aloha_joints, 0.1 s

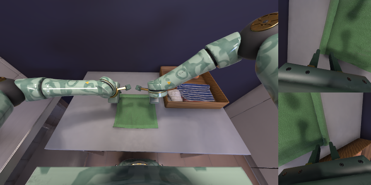R joints 113 11 -136 109 -139 62 8, 499 -83 860, 45 -3 -89, 89 0 45, 30. L joints 83 38 -100 113 67 -82 19, 502 126 859, 45 -8 -89, -89 0 -46, 30. Torso joints 309. Base. Head 0 52. Camera 152 0 1338, 62 0 -79, 0 -100 0
[1.450, 0.663, -1.741, 1.979, 1.173, -1.429, 0.326, 0.28, 1.977, 0.188, -2.374, 1.896, -2.426, 1.081, 0.136, 0.27, 0.309, 0.000, 0.000, 0.000, 0.000, 0.907]

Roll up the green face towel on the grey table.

[1.491, 0.634, -1.720, 1.881, 1.393, -1.399, 0.189, 0.28, 1.943, 0.238, -2.287, 1.792, -2.177, 1.052, -0.143, 0.30, 0.308, 0.000, 0.000, 0.000, 0.002, 0.907]
